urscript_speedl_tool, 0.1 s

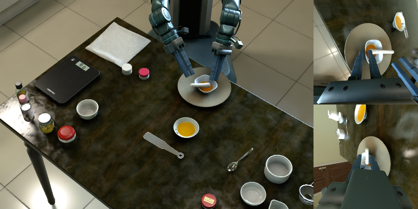R 125 1354 1259, 48 61 -64, -45 79 42, 26. L 228 1397 1275, -22 79 -57, -73 -52 -44, 16. Camera 2186, 0 78 63, 100 0 0

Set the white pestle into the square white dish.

speedl(in_tool([0.000, 0.000, 0.000, 0.00, 0.00, 0.00]), a=5) # right
rq_move(76) # right
speedl(in_tool([0.030, 0.023, -0.069, -0.42, 0.24, -0.01]), a=5) # left
rq_move(78) # left
